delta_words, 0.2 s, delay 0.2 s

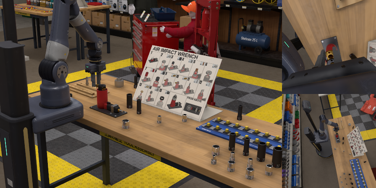R -245 698 2190, 0 100 -1, 68 0 73, 25. Base. Camera 833, 0 33 95, 100 0 0

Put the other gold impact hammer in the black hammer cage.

R right 7 near 7 tipaway 0 close 25 B500500500
